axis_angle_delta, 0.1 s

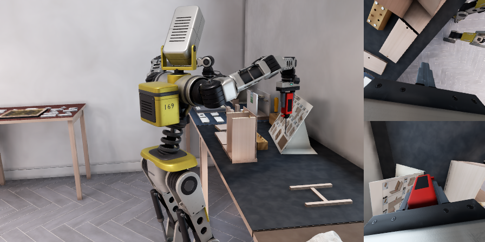R 606 -127 1081, 0 0 -100, -98 19 0, 42. L 392 245 1088, 1 0 -100, -100 0 -1, 0. Base. Camera -719 -1180 1432, 53 81 -25, 83 -55 -3

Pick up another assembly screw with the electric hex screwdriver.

right position: 0.0 0.0 0.1; rotation: 0.23 -0.97 -0.08 0.1; gripper: 3.2
left position: -0.1 0.0 0.0; rotation: 0.00 -0.01 1.00 0.5; gripper: 0.0
base: 0.0 0.0 7.1
